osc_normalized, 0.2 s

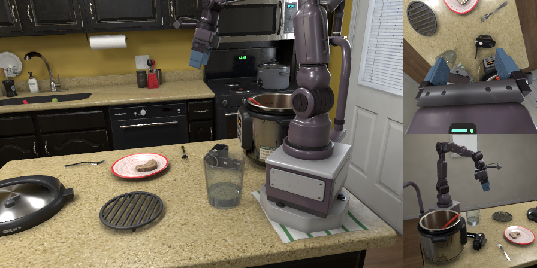R 383 -38 1307, 25 14 -96, 41 -91 -2, 94. Camera -214 749 1420, 57 -75 -35, -80 -59 -4

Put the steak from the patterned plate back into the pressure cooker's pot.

[0.186, 0.112, -0.291, 0.071, -0.119, 0.311, -1.00]
